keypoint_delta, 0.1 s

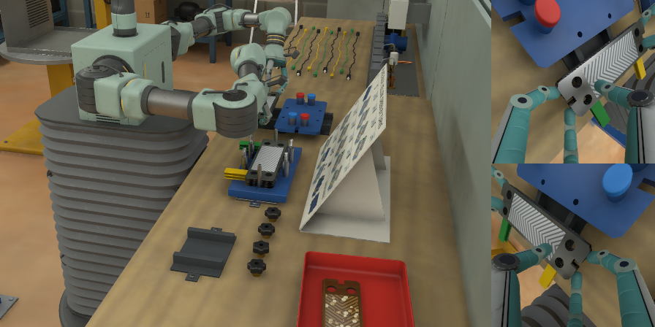R 37 634 1545, 11 86 51, -19 52 -83, 50, tips 0 -43 147, 21 19 147, -21 19 147. L 85 634 1756, -11 85 -51, -18 -52 -83, 50, tips 0 43 146, 22 -18 147, -21 -18 147. Base. Camera 692, 1 46 89, 100 -1 0

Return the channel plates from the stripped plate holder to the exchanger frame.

R500499503498506489505492515t500499500i500492499m500492499 L499500497501507511495492486t500500500i499507499m500509499 B500500500
